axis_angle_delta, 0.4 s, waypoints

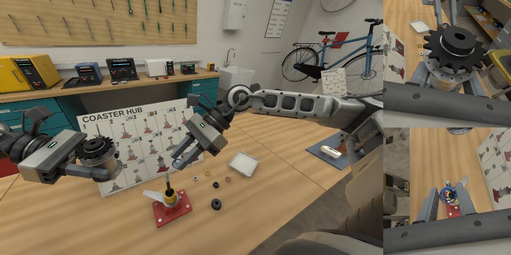R 336 -113 222, 2 76 -64, 100 -2 0, 30. L 390 43 235, -37 -85 -37, -92 40 0, 48. Base. Camera 119 -40 475, 74 -38 -56, -45 -89 0

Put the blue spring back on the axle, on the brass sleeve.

right position: 0.1 3.4 -1.1; rotation: 0.91 -0.34 -0.23 0.3; gripper: 2.2
left position: 0.0 0.0 0.1; rotation: -0.81 -0.26 0.52 0.1; gripper: 3.8
base: 0.0 0.0 0.0
